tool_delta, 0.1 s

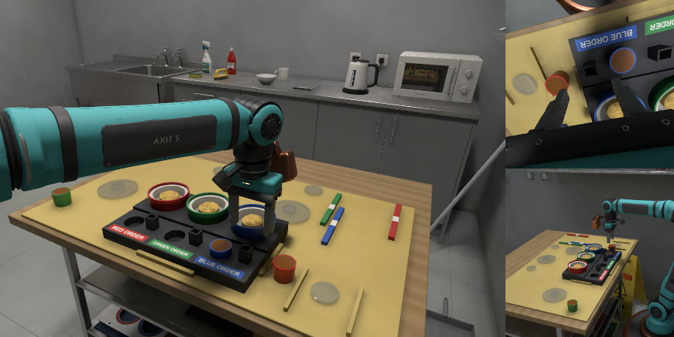R 5 397 600, -1 100 1, -89 -1 45, 66. Camera 527, 1 41 91, 100 -2 0

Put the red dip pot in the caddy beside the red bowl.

R490439524501500500500
